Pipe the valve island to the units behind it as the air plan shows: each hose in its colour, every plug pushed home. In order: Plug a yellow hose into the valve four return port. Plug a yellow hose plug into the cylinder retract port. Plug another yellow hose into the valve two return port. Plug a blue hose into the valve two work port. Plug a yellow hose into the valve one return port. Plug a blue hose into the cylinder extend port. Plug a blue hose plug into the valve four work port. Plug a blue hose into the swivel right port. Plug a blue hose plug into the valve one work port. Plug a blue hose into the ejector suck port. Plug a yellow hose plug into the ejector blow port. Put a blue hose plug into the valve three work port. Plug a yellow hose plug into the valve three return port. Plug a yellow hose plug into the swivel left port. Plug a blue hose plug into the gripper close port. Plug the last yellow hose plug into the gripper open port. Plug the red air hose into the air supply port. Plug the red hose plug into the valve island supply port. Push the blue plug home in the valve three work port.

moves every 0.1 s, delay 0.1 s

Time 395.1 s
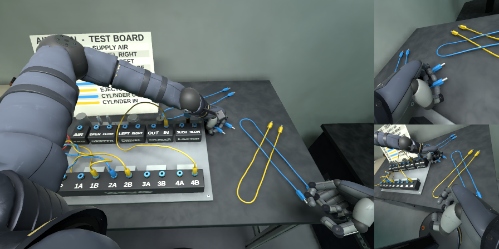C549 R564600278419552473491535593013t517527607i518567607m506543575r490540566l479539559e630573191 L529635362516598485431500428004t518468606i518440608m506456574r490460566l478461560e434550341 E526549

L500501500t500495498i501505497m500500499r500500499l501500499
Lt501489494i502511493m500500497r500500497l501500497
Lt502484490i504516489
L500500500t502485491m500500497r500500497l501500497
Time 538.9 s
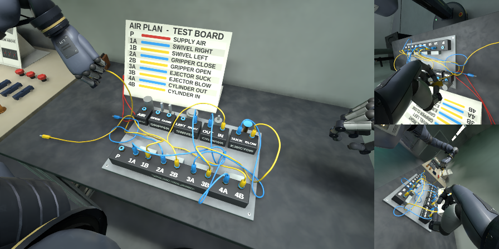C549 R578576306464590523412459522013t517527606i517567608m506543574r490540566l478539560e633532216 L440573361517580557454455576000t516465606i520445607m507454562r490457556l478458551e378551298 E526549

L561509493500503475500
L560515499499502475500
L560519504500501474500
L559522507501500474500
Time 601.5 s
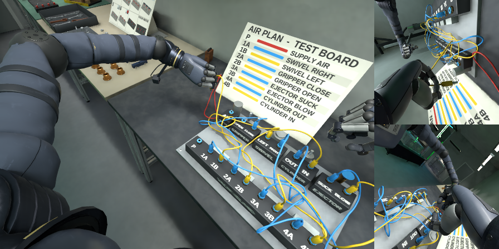C549 R578577306464590523411459522013t517527606i517567608m506543574r490540566l478539560e633533217 L524593384583545533463501593000t516462607i519450608m507455563r490457555l478458550e425546339 E526549

L500499500
hold
hold
R497501505500504500500i500499499
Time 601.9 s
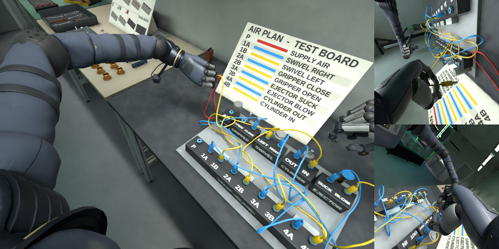C549 R578577306464590523411459522013t517527606i517567608m506543574r490540566l478539560e633533217 L525593384583545532464501593000t516462607i519450608m507455563r490457555l478458550e425546339 E526549

R494502512500508499500t500503499i500496498m500500499r500500499l500500499
R490504519500513498500t500501500i500499500m500501500r500500501l501500500
R487505525500518498500t500503499i500497499m500500499r500500499l500500499
R483506532501523498500t500500501i500501501m500500501r500500501l501500500
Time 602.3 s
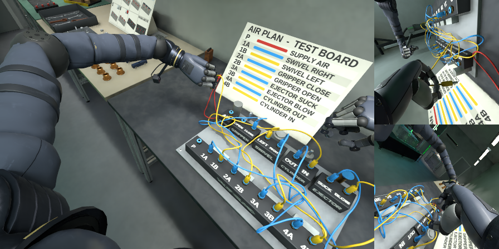C549 R576578311468591526414460532010t517528606i518565607m506543574r490540566l479539559e633532218 L525593384583545532464501593000t516462607i519450608m507455563r490457555l478458550e425546339 E526549

R480507538501527497500
R477508542500529497500l500500501
R476508545499531497500
R477509545500531497500
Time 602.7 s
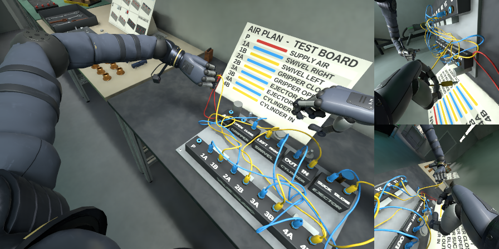C549 R568582327483592535430464562011t517529607i518566608m506543574r490540566l479539559e626519230 L525593384583545532464501593000t516462607i519450608m507455563r490457555l478458550e425546339 E526549

R479510543500531497500e429449559
R481513540500530497500e431470555
R484517538499529497500e431485553
R485520535499526497500e437497548
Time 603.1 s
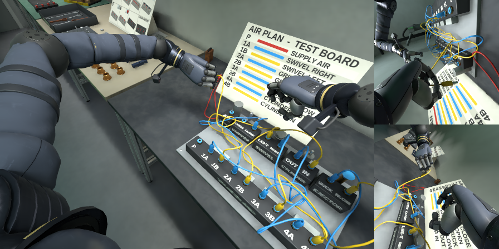C549 R560586345502593537462467586011t517529607i518566608m506543574r490540566l478539560e600498254 L525593384583545532464501593000t516462607i519450608m507455563r490457555l478458550e426546339 E526549

R485523531499524498500e448510542
R487528524499521499500e466522537
R490533517500518499500e484532532
R494534512500514499500e499538527
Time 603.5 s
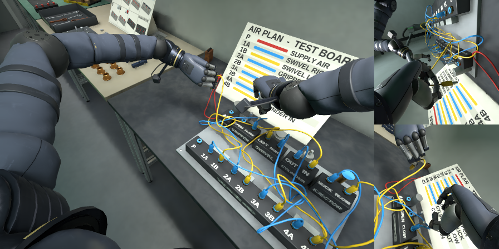C549 R555596358516594531494469595011t517529607i518566608m506543574r490540566l478539560e578501272 L525593384583545532464501593000t516462607i519450608m507455563r490457555l478458550e426546339 E526549

R496532508500511500500e507539522
R498527506501507500500e510536516
R499524504501504500500e511533512
R499521502500502500500e512529508
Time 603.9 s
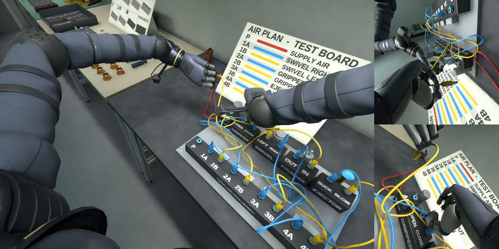C549 R552610362522593528510469595011t517529607i518566608m506543574r490540566l478539560e579517282 L525593384583545532464501593000t516462607i519450608m507455563r490457555l478458550e425546339 E526549

R499517500e512525505
R500513499e511522503
R501509500e508514501
Re504508501
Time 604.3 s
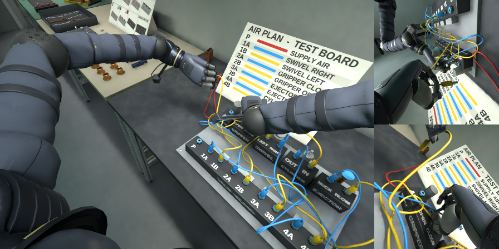C549 R552618363523593528512469594011t517529607i518566608m506543574r490540566l478539560e584528284 L525593384583545532464501593000t516462607i519450608m507455563r490457555l478458550e425546339 E526549

hold
R500501500
Rt500499500
R500501500t500503500i500497500
Rt500505500i500495500
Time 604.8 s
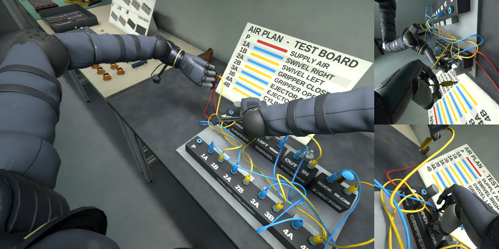C549 R552619363522593528512469594011t517529606i518566608m506543574r490540566l478539560e586530284 L525593384583545532464501593000t516462607i519450608m507455563r490457555l478458550e425547339 E526549

Rt500504501i500495500
Ri501495500
Rt501502500i501495500
Ri501495500
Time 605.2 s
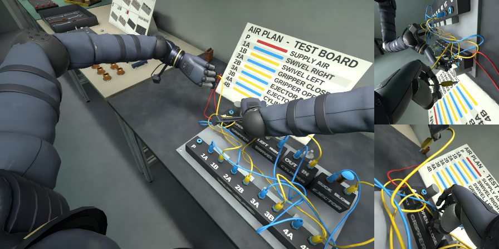C549 R552619363522593528511469594004t517532606i518560608m506543574r490540566l478539560e586530284 L525593384583545532464501593000t516462607i519450608m507455563r490457555l478458550e425547339 E526549

Rt500503500i500495500
Ri500495500
Rt500503501i500495500
Rt500503500
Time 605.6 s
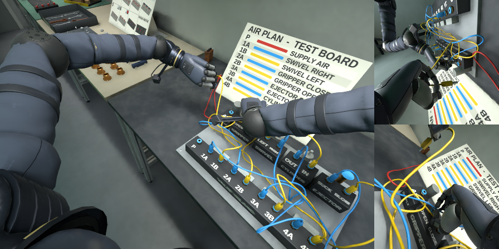C549 R552619363522593528511469594000t517535606i519554608m506543574r490540566l478539560e586530284 L525593384583545532464501593000t516462607i519450608m507455563r490457555l478458550e425547339 E526549

Rt500503500i501495498
Rt500503500i501495498
Rt500504500i501495498
Rt500501499i500498498
Rt501504498i501495497m500500498r500500498l500501498
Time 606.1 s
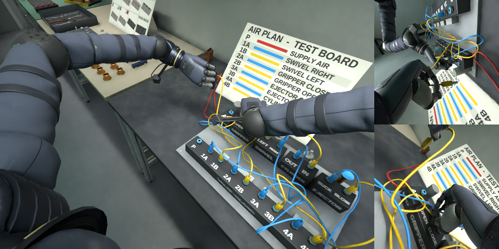C549 R552619363522593528511469594000t517537607i519552609m506543574r490540566l478539560e586530284 L525593384583545532464501593000t516462607i519450608m507455563r490457555l478458550e425547339 E526549

R500496501t501507496i502492495m500500497r500500497l501500497
R500489501t501508496i502491495m500500497r500500497l501501497e505499497
R500482502500501500500m500500497r500500497l501501497e510500495
R501479503500503500500t500505497i499494496m500500497r500500497e510500495
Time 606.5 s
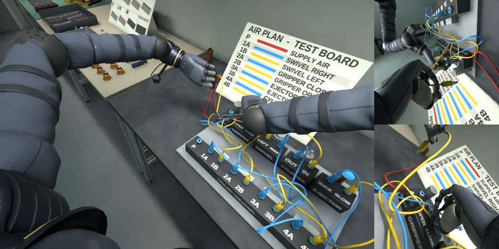C549 R552616363523593528512469594000t518538606i520551609m506543571r490540563l479540557e586529283 L525593384583545532464501593000t516462607i519450608m507455563r490457555l478458550e425546339 E526549

R503483506501508500500t500503498i500496497m500500497r500500497l500500498e504506500
R504489509500513500500i501496497m500500497r500500497l500500498e498513505
R505495511500516500500m500500497r500501498l500500498e495521508
R507498512500518499500t500504499m500501498e493526509
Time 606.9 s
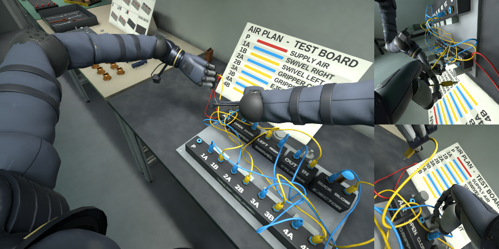C549 R554609366526593524525469592000t518537606i519551608m506543567r490540560l479540554e589532283 L525593384583545532464501593000t516462607i519450608m507455563r490457555l478458550e425547339 E526549

R507501511500518500500l500501499
R507500510500517500500r500501499
R505501509500515500500e483514509
R504503508501513499500e487520507
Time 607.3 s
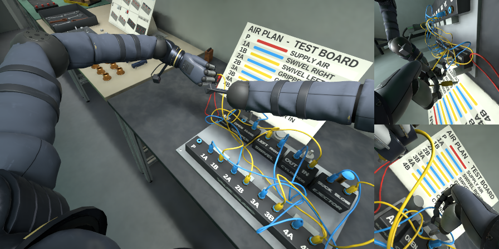C549 R557609370531593517548469582000t518537606i519552608m506544566r490541559l478541553e584540287 L525593384583545532464501593000t516462607i519450608m507455563r490457555l478458550e425546339 E526549

R504508506501510499500e491523505
R503512505500507500500e494524503
R502513503500504500500e496522502 Le500500500
R501513501e499518500
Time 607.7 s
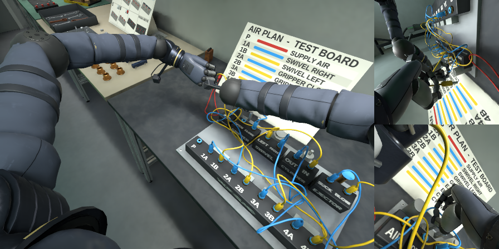C549 R558613373534593512558469575000t517537606i519552608m506544566r490542558l478541553e579550290 L525593384583545532464501593000t516462607i519450608m507455563r490457555l478458550e425546339 E526549

R500511500e501514499
R500509499e500511500
Re500506500
R500501500
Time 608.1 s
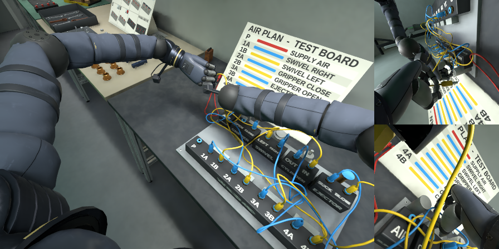C549 R558618373534593512559469575000t517537606i519552608m506544566r490542558l478541553e579556290 L525593384583545532464501593000t516462607i519450608m507455563r490457555l478458550e425547339 E526549

hold
hold
R500500500t500503499i500497498m500500501r500500501l501499501
Rt500500499i500502498m500499503r500500502l501499502
